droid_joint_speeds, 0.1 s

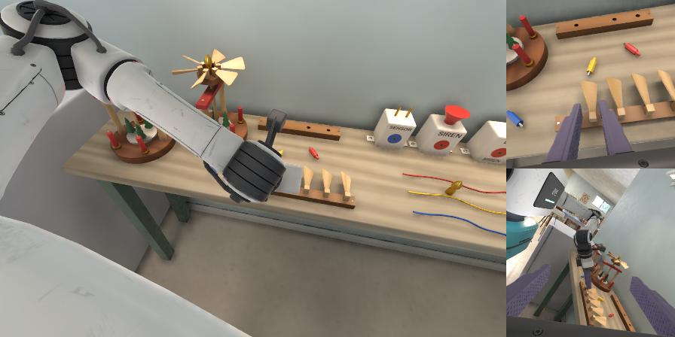R joints -6 51 34 108 -37 94 -85, 327 -279 264, 8 99 -7, 90 -4 43, 128. L joints 96 33 -112 129 -134 88 115, 467 142 52, 61 14 -78, 22 -98 0, 28. Torso joints 260. Base. Head 24 49. Camera 141 32 467, 60 27 -75, 41 -91 0

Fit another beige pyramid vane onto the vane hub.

[0.00, 0.00, 0.00, -0.01, 0.00, 0.00, 0.00, 0.00, -0.03, -0.02, -0.01, -0.02, -0.03, 0.00, 0.01, 0.78, 0.000, 0.000, 0.000, 0.00, 0.00, 0.00]
